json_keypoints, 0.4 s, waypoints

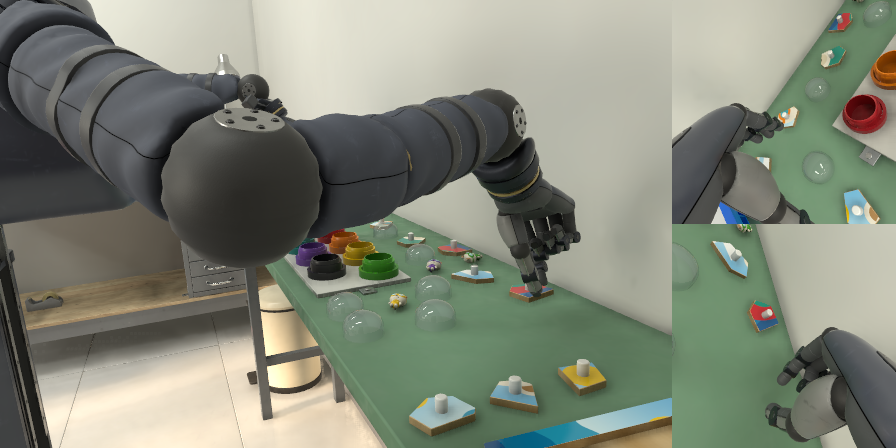R 584 -291 69, 14 -16 -98, 75 66 0, 11, tips 15 28 124, 15 65 126, 6 43 74, -10 40 66, -22 39 59. L 471 390 137, 0 0 -100, -91 42 0, 96, tips 15 12 123, 21 -106 124, 4 -106 125, -13 -107 122, -28 -104 102. Base. Camera 179 -829 301, 27 94 -22, 95 -30 -8
{"right": {"points": [566.3, -271.5, 186.2, 572.1, -301.2, 69.1, 595.2, -280.8, 69.1], "thumb": [14.6, 28.4, 124.2], "index": [15.3, 65.0, 125.5], "middle": [6.2, 43.5, 73.6], "ring": [-10.1, 39.9, 65.8], "little": [-21.5, 39.2, 59.4]}, "left": {"points": [470.7, 389.9, 256.8, 418.1, 414.6, 136.8, 523.2, 365.7, 136.7], "thumb": [15.1, 12.0, 123.1], "index": [21.1, -105.7, 124.2], "middle": [4.0, -106.2, 125.3], "ring": [-12.5, -106.9, 121.6], "little": [-28.2, -104.4, 102.2]}, "base": [0.0, 0.0, 0.000]}

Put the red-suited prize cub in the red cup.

{"right": {"points": [569.8, -331.7, 176.3, 594.2, -366.1, 62.7, 611.6, -338.3, 62.8], "thumb": [14.5, 27.0, 124.5], "index": [14.8, 66.4, 125.7], "middle": [6.1, 43.5, 74.0], "ring": [-10.2, 40.0, 66.2], "little": [-21.3, 39.3, 59.7]}, "left": {"points": [470.6, 389.9, 256.8, 418.0, 414.7, 136.8, 523.2, 365.7, 136.7]}, "base": [0.0, 0.0, 0.001]}
